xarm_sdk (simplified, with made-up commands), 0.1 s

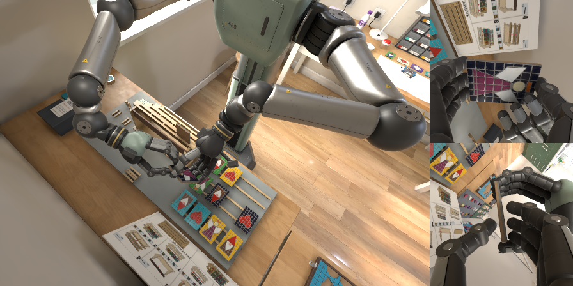R 620 99 1180, -30 86 -41, -76 4 64, 13, tips 0 -16 144, 23 16 146, 0 15 146, -23 16 147. L 607 143 1168, 79 -12 -60, 56 -24 79, 83, tips 0 52 145, 23 -48 147, 0 -48 147, -23 -48 146. Base. Camera 776 296 1742, -45 -23 -86, -60 79 11
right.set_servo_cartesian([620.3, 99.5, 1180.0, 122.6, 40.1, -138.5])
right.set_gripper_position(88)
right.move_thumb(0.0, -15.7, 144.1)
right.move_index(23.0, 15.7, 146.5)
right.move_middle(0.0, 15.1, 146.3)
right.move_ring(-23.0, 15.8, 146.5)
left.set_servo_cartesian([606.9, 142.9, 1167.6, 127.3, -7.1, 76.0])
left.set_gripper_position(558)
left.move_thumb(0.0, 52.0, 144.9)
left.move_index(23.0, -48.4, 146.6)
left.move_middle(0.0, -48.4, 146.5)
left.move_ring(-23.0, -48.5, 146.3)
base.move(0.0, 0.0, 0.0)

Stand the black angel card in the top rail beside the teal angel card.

right.set_servo_cartesian([614.3, 116.5, 1172.9, 123.3, 40.1, -138.6])
right.set_gripper_position(66)
right.move_thumb(0.0, -11.7, 143.1)
right.move_index(23.0, 13.7, 145.5)
right.move_middle(0.0, 13.1, 145.2)
right.move_ring(-23.0, 13.8, 145.5)
left.set_servo_cartesian([607.0, 143.4, 1167.6, 127.3, -7.1, 76.0])
left.set_gripper_position(458)
left.move_thumb(0.0, 19.3, 140.9)
left.move_index(23.0, -31.1, 145.6)
left.move_middle(0.0, -30.1, 145.5)
left.move_ring(-23.0, -30.2, 145.2)
base.move(0.1, 0.0, 0.0)
